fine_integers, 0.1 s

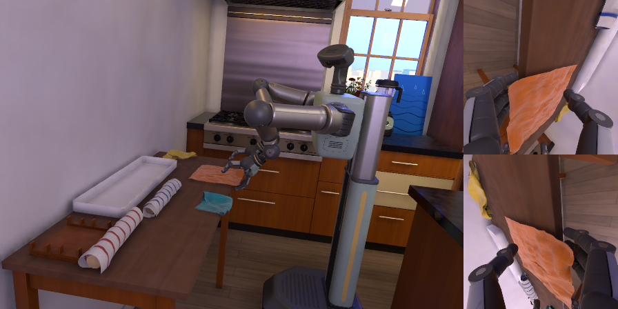R 486 -71 29, 72 10 -69, -70 11 -71, 76, tips 0 -48 145, 23 45 147, 0 46 147, -23 45 147. L 486 126 31, 73 -12 -68, 69 11 72, 75, tips 0 48 145, 23 -45 147, 0 -45 147, -23 -47 147. Base. Camera 324 1575 545, 11 -96 -27, -99 -14 8
48589,-7136,2945,-16493,17619,-5956,7579,0,-4784,14515,2303,4500,14681,0,4565,14692,-2303,4545,14686,48581,12584,3104,16392,17420,5894,7494,0,4802,14529,2303,-4522,14683,0,-4462,14682,-2303,-4654,14712,0,0,0

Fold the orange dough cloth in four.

48342,-7134,2807,-16497,17620,-5969,6995,0,-4530,14514,2303,3996,14681,0,4117,14692,-2303,4040,14686,48420,12504,2945,16392,17428,5893,6753,0,4588,14528,2303,-4017,14683,0,-3958,14681,-2303,-4254,14712,-8,-9,-3
